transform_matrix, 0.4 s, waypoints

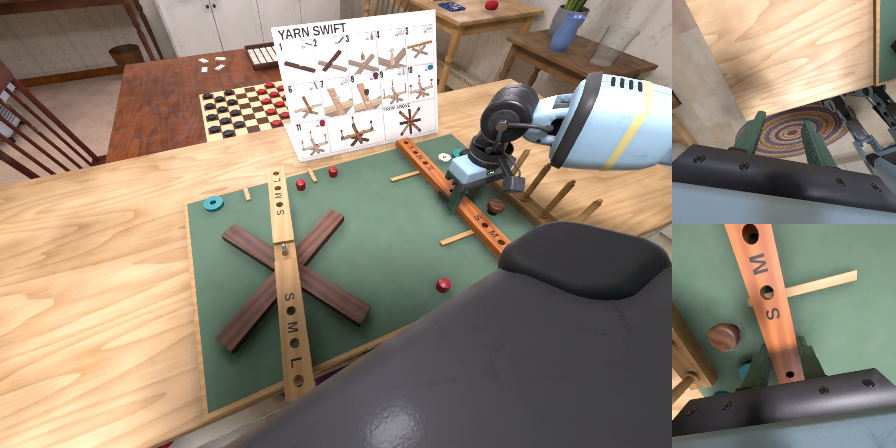R 406 -479 832, 0 0 -100, 14 99 0, 36. L 415 354 1025, 0 0 -100, -63 -77 0, 50. Base. Head -30 51. Camera 191 -38 1271, 54 -32 -78, -51 -86 0
right matrix: -0.990 0.144 0.004 0.406 0.144 0.990 0.003 -0.479 -0.004 0.004 -1.000 0.832; gripper: 0.036
left matrix: 0.774 -0.633 0.000 0.415 -0.633 -0.774 0.001 0.354 0.000 0.000 -1.000 1.025; gripper: 0.050
base: 0.000 0.000 0.000
head: -0.530 0.896

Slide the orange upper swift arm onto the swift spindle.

right matrix: -0.990 0.140 0.004 0.406 0.140 0.990 0.003 -0.479 -0.004 0.004 -1.000 0.845; gripper: 0.026
left matrix: 0.774 -0.633 0.000 0.415 -0.633 -0.774 0.000 0.354 0.000 0.000 -1.000 1.026
